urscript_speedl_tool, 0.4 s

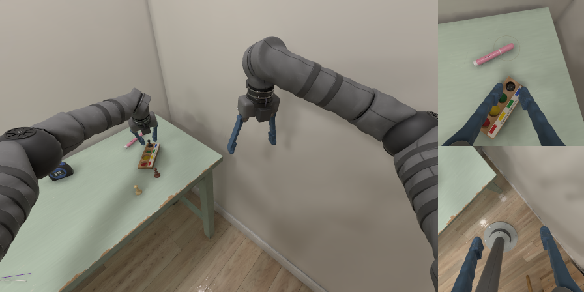R 102 403 442, 0 100 0, 96 0 28, 124. L -316 568 655, -16 93 33, 89 0 45, 36. Camera 632, 0 68 73, 100 0 0

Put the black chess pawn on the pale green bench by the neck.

speedl(in_tool([0.000, 0.000, 0.000, 0.00, 0.00, 0.00]), a=5) # right
rq_move(0) # right
speedl(in_tool([0.001, -0.001, 0.047, 0.01, 0.02, 0.00]), a=5) # left
rq_move(191) # left
